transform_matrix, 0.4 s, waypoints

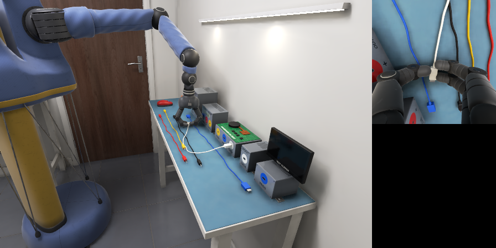R 415 -745 5, 0 1 -100, -52 85 1, 7, tips 0 -17 158, 15 10 159, -15 15 160. Base. Camera -471 -1287 491, 77 48 -42, 53 -85 0
matrix: -0.852 -0.524 -0.005 0.415 -0.524 0.852 0.006 -0.745 0.001 0.008 -1.000 0.005; gripper: 0.007; thumb: 0.000 -0.017 0.158; index: 0.015 0.010 0.159; middle: -0.015 0.015 0.160
base: 0.000 0.000 0.000

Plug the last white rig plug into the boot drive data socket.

matrix: -0.954 -0.299 -0.001 0.388 -0.299 0.954 0.002 -0.783 0.001 0.003 -1.000 0.134; gripper: 0.000; thumb: 0.000 0.004 0.144; index: 0.015 -0.005 0.149; middle: -0.015 -0.005 0.149
